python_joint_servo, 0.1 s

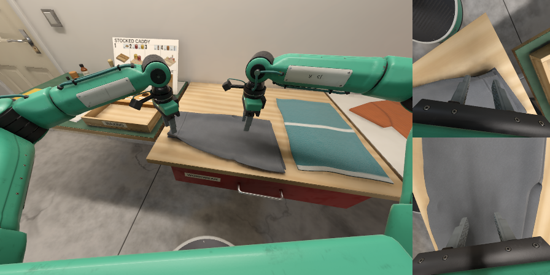R joints 111 43 -103 107 -74 87 -19, 550 -188 236, -1 0 -100, 99 -15 -1, 50. L joints 92 33 -80 105 95 -100 17, 550 110 232, 0 0 -100, 82 57 0, 42. Torso joints 445. Base. Camera 136 -5 587, 70 -4 -71, -6 -100 0
right.servo_j([1.942, 0.743, -1.803, 1.870, -1.300, 1.519, -0.332])
right.gripper.move(0.050)
left.servo_j([1.614, 0.573, -1.393, 1.824, 1.655, -1.753, 0.301])
left.gripper.move(0.042)
torso.move(0.445)
base.move(0.000, 0.000, 0.000)

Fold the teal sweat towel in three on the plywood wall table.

right.servo_j([1.929, 0.712, -1.796, 1.822, -1.306, 1.521, -0.390])
right.gripper.move(0.048)
left.servo_j([1.613, 0.565, -1.386, 1.796, 1.647, -1.760, 0.151])
